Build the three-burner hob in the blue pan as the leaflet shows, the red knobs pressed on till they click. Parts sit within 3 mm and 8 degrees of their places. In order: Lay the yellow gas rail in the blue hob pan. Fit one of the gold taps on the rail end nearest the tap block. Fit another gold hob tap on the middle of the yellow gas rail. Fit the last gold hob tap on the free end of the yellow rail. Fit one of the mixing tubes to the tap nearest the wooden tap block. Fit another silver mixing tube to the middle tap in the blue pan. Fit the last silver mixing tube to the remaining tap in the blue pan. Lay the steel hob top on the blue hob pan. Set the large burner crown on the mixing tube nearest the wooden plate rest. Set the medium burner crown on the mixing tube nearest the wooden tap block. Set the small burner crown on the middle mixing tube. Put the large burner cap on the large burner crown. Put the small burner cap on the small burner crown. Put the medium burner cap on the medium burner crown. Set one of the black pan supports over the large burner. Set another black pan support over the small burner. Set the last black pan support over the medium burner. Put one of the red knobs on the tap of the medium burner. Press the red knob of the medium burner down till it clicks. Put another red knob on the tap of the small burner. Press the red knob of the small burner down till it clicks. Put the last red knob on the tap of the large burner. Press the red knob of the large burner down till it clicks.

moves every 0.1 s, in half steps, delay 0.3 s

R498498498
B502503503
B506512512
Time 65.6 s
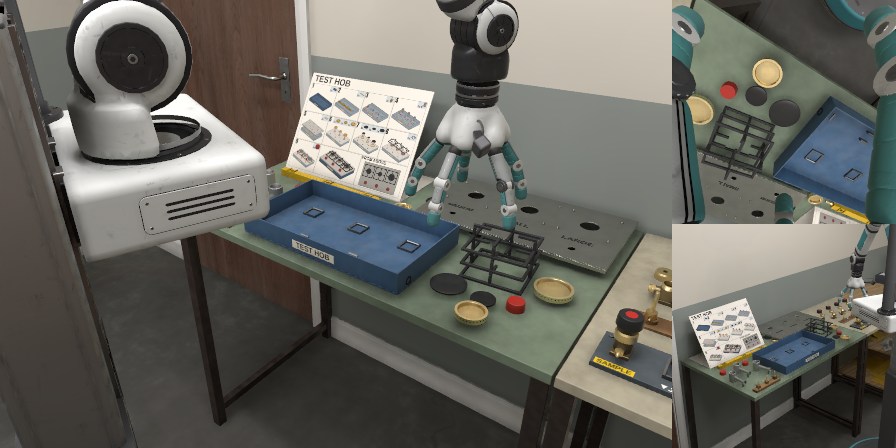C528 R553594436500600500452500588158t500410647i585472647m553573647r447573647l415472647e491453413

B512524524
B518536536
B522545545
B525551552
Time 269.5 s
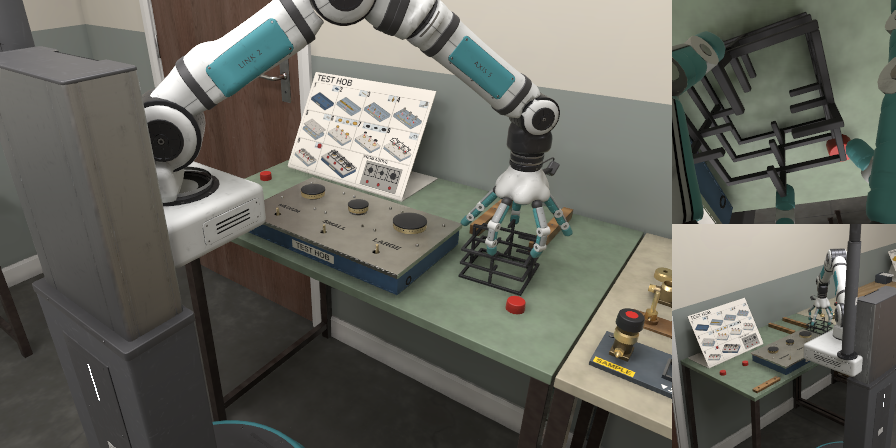C528 R590637482500600501472501404124t500426647i600467640m536550647r457561646l400468640e504519469

R421480537
R421482537500504502500r504488501l502501501
R423482537500506502500l505502503
R423482535500506502500
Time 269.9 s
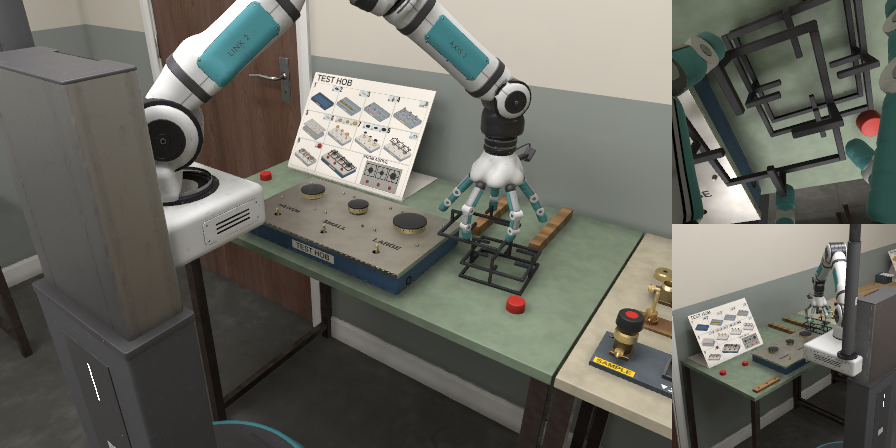C528 R580632487501600500470500405124t500426647i597468641m536550647r457561646l400467640e495509472

R423482535500504500500
R423480535500504500500r505488501l503501502
R429484534500504502500
R449502524500504502500
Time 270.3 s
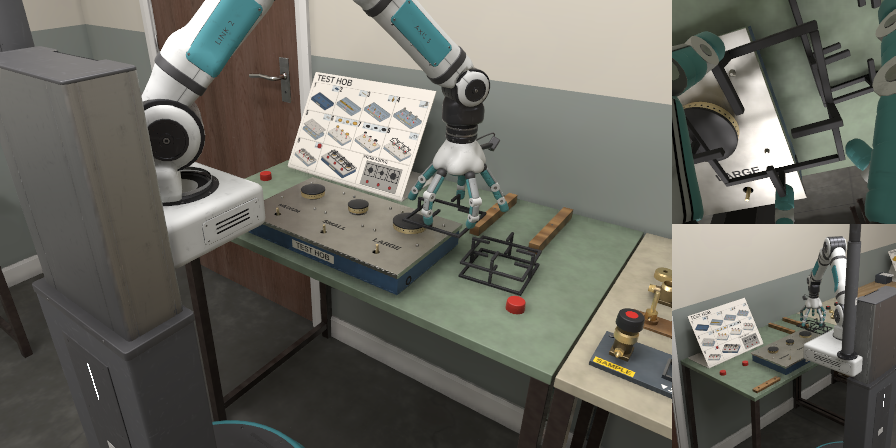C528 R561628497501600499466500406124t500426647i594469644m536550647r457560646l404469642e485500475

R474518511
R490516504
R498504500502500502500l500500499
hold
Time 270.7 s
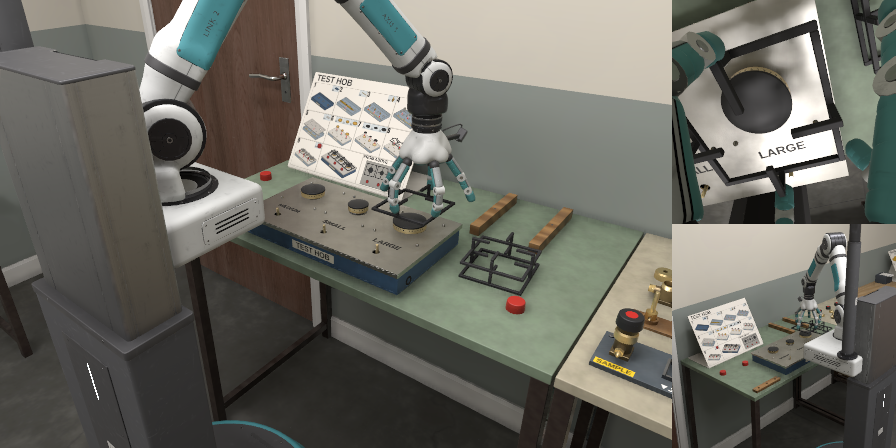C528 R546626504501600499463499407124t500426647i594469644m536550647r457560646l407470644e476495476

Rl501500500
Rl504501502
hold
hold
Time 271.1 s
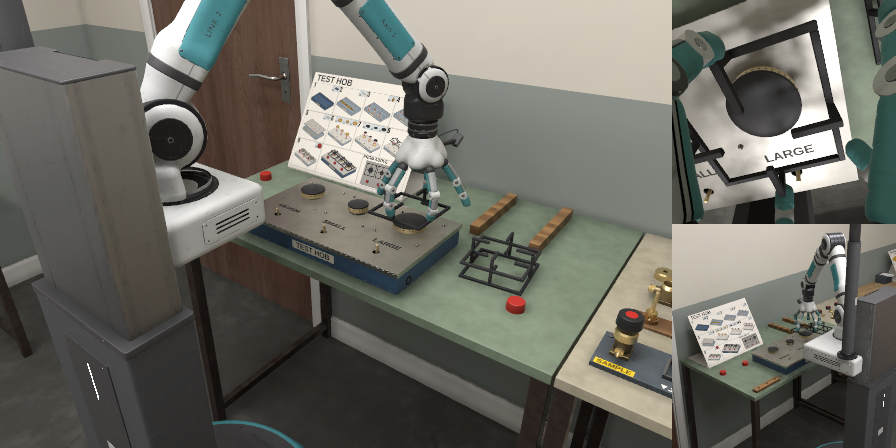C528 R545628504500600499463499407124t500426647i594469644m536550647r457560646l407470644e477495477

R500498496
hold
hold
hold
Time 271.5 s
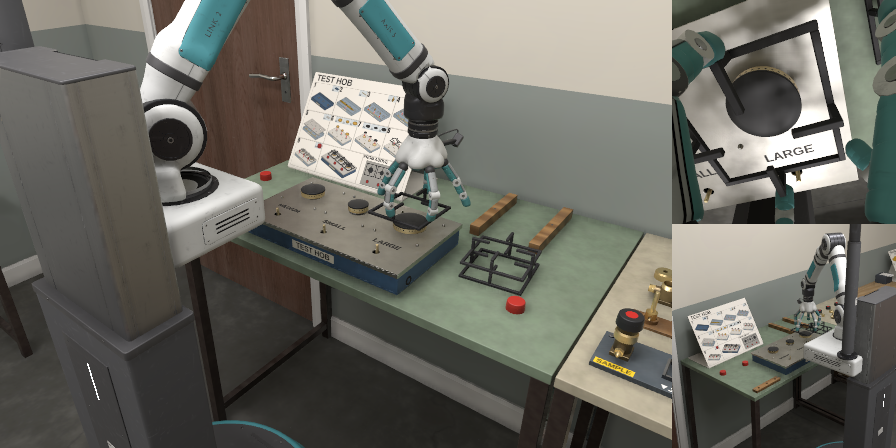C528 R545628504500600499463499407124t500426647i594469644m536550647r457560646l409470644e477495477

R500518502
R500538504r504487501
R500538502
R500526500
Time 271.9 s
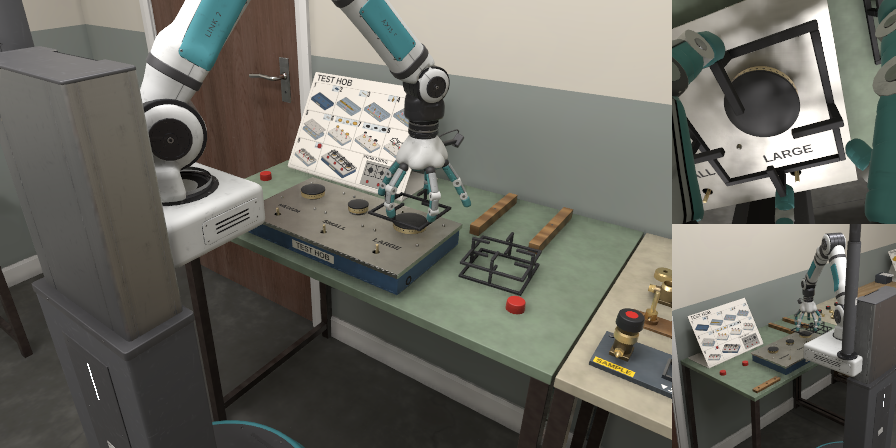C528 R545628504500600499463499407124t500426647i594469644m536550647r457560646l409470644e477495477

R498520498
R498518498
R498510498
hold
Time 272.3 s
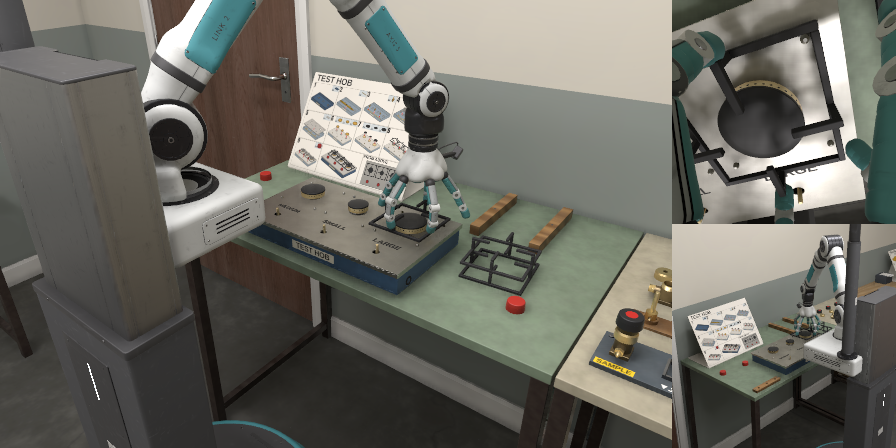C528 R546636505500600499463499407124t500426647i594469644m536550647r457560646l409470644e481499479

hold
Rt500506500r503490501l502501501
Rt500502500r501497500l501500500
Rt500499500r500501500l501500500
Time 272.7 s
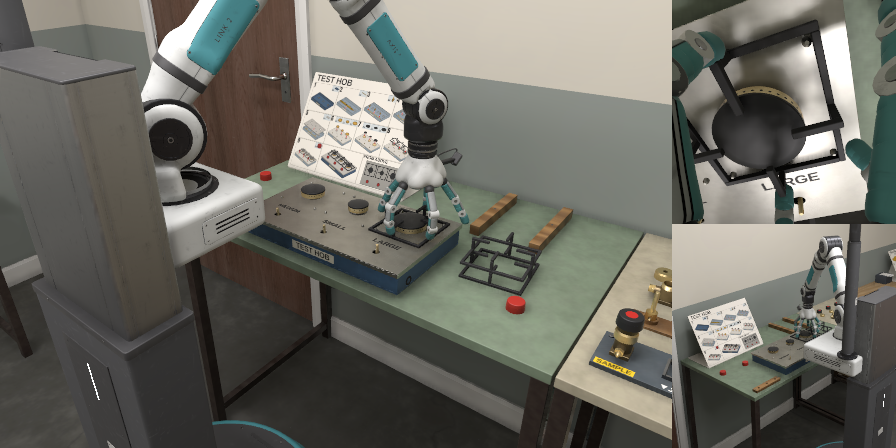C528 R546639505500600500463500407124t500426647i594469644m536550647r457560646l409470644e483500479

Rm501501500l500500501
Rt500499500r499500500l500500501
Rm501502500r499500500l501500500
Rt500497501m502503500r498502500
Rt500493501i506498496m505507500r496504501l494498496
Rt500493500i510497493m507509500l487496492
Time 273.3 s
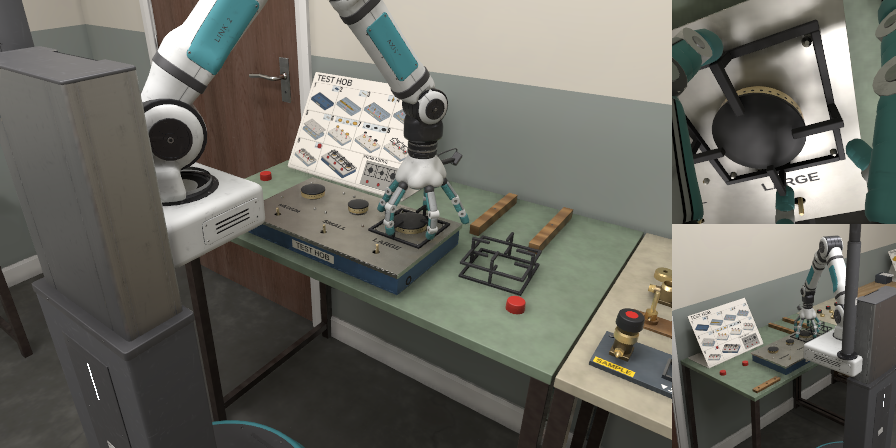C528 R546639505500600500463500407127t500424647i594469644m537550647r456562646l408470644e483500479

Ri514496490m507510499r499501500l486496491
Rt500499499i511496492m506508499l488496491
Ri509497492l491497493
Rt500501499i505498495l493498495
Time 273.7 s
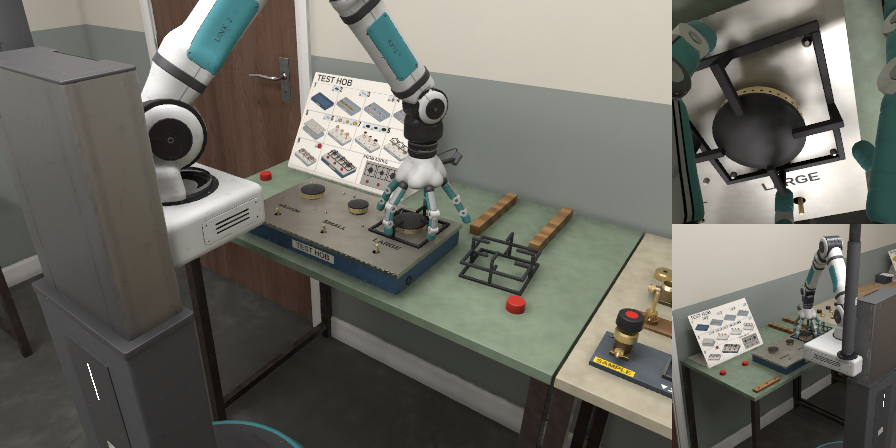C528 R546639505500600500463499407140t500418648i598468641m541557648r452566647l403468641e483500479

Rt500502500i503499497l495499496
Rt500502500i502499498m501501500l498499498
R498496498
R500476498i504499496
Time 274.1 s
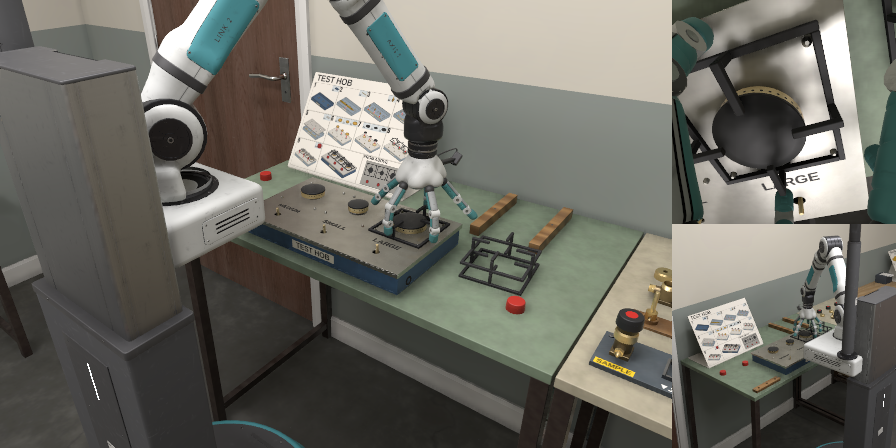C528 R546639505500600500463499407146t500418647i609465633m547564647r453565646l389464631e483500479

R504456496m501501500r499501500
R520454489500498498500t500499500
R541468477
R565486466500496500500
R581500457500494500500
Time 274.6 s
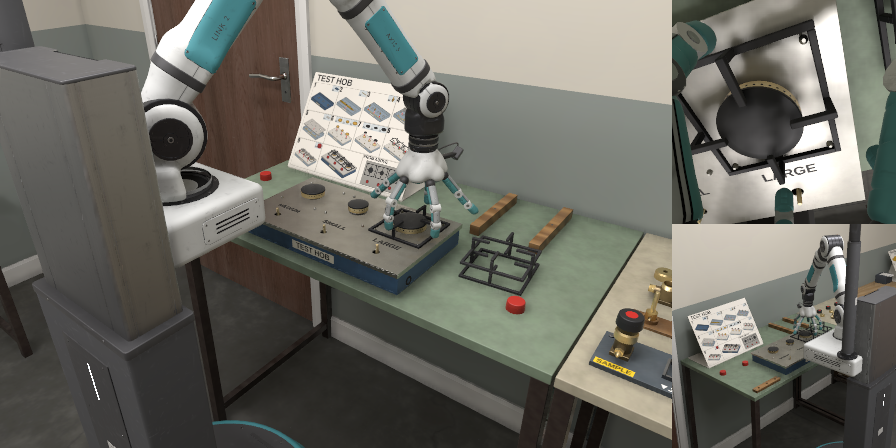C528 R546636505500600500463500407146t500419647i609465633m548565647r453565646l388463629e480498478

R586506453500494500500
R586504453500494500500
R586504453500494500500
R586504453
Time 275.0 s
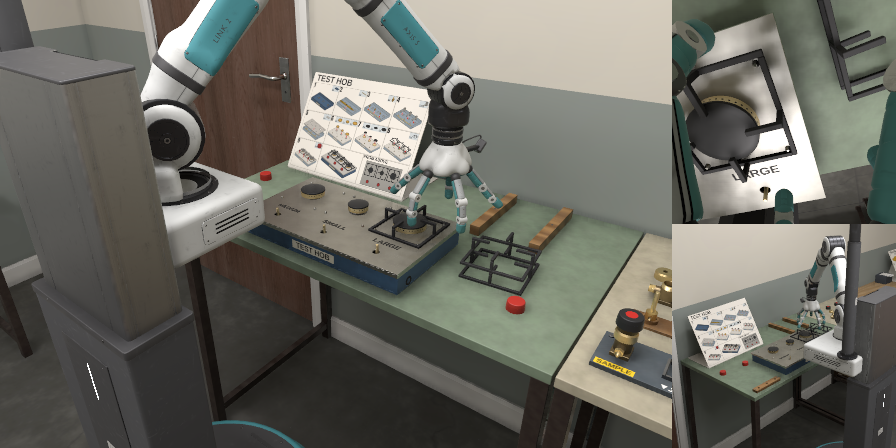C528 R559631498500600500466500406148t500418647i609465633m548566647r452566646l388463629e486501475

R584504455500496498500
R577506459500494498500
R553516472
R524526487
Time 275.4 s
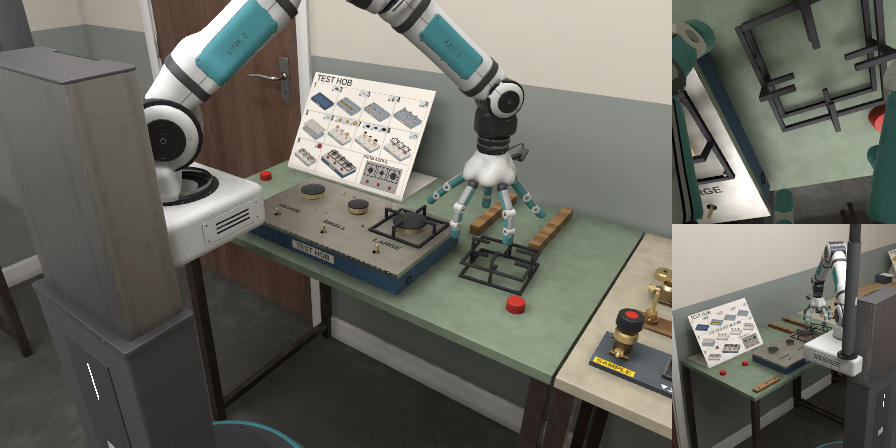C528 R579632488499600500469500405148t500418647i609465633m548566647r452566646l388463629e497510472

R506518496
hold
hold
hold
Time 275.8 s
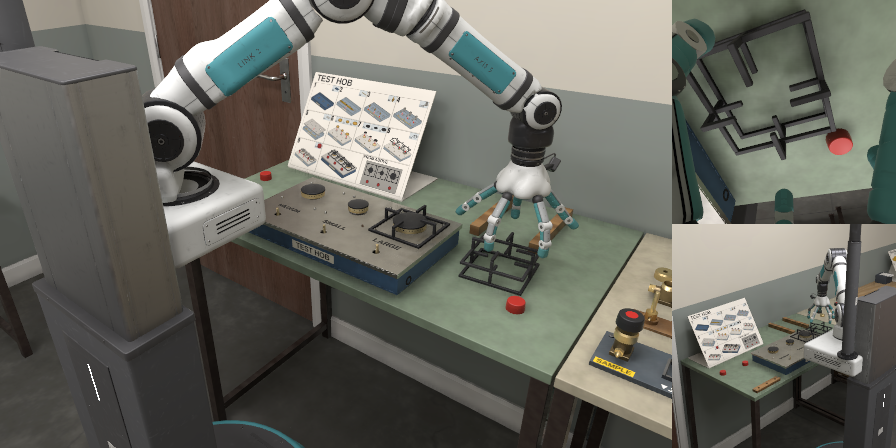C528 R591636482499600500472500404148t500418647i609465633m548566647r452566646l388463629e505520469

hold
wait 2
R496496502
hold
hold
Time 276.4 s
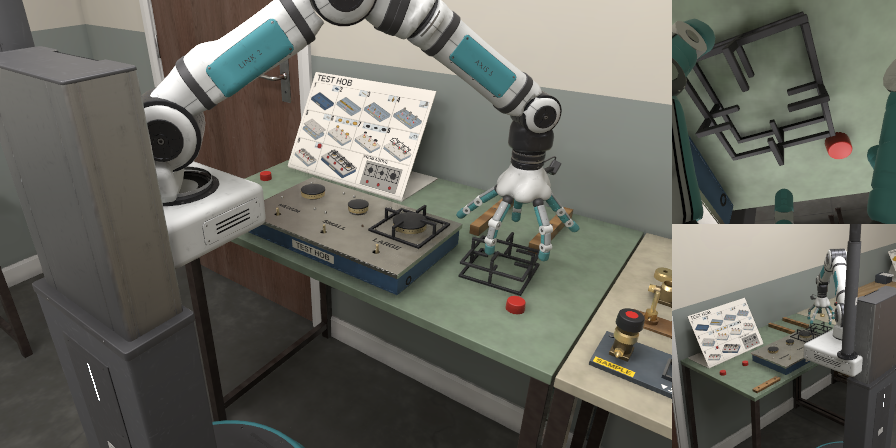C528 R591637482500600500472500404148t500418647i609465633m548566647r452566646l388463629e505520469

hold
R498516498500498500500
R500536498
R500542498
R498534500
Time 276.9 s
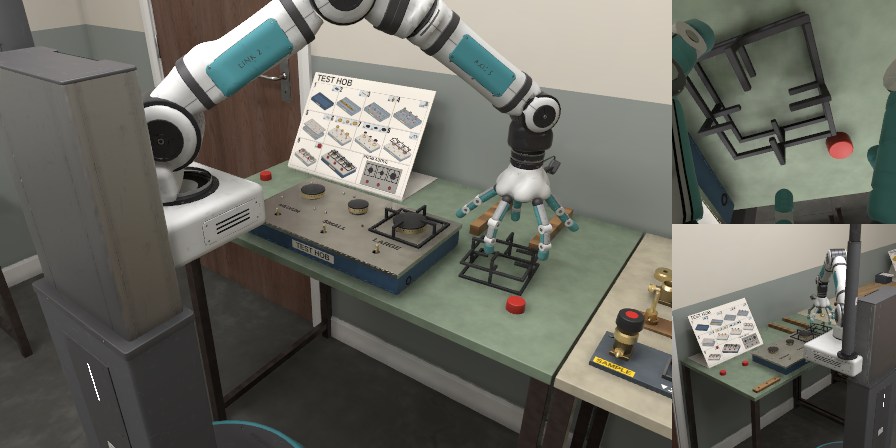C528 R591636482500600500472500404148t500418647i609465633m548566647r452566646l388463629e505520470

R496520500
hold
hold
Rt500503500m499499500r502498500
